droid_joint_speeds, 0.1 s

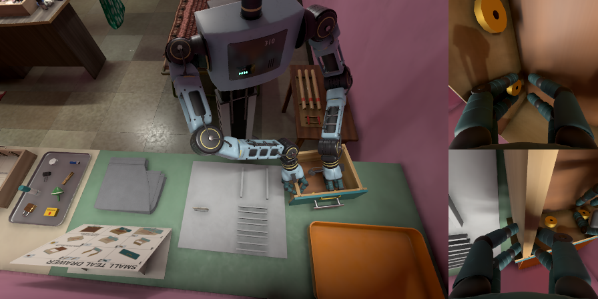R joints 64 7 -106 82 34 -59 23, 480 68 93, 48 16 -86, 19 94 28, 8, tips 18 -13 130, 19 11 130, -19 15 130, -19 -9 130. L joints 14 34 -43 91 4 -58 30, 525 239 51, 57 12 -81, -79 33 -51, 14, tips 19 15 131, 19 -15 131, -19 -16 131, -19 15 131. Torso joints 821. Base. Camera 652 -253 947, -47 9 -88, 30 95 -6

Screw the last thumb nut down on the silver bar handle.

[0.00, 0.00, 0.00, 0.00, 0.00, 0.00, 0.00, 1.00, 0.000, 0.000, 0.000, 0.000, 0.000, 0.000, 0.000, 0.000, 0.000, 0.000, 0.000, 0.000, 0.00, 0.02, 0.01, 0.12, 0.02, -0.11, -0.01, 1.00, 0.000, 0.000, 0.000, 0.000, 0.000, 0.000, 0.000, 0.000, 0.000, 0.000, 0.000, 0.000, 0.000, 0.000, 0.000, 0.00]
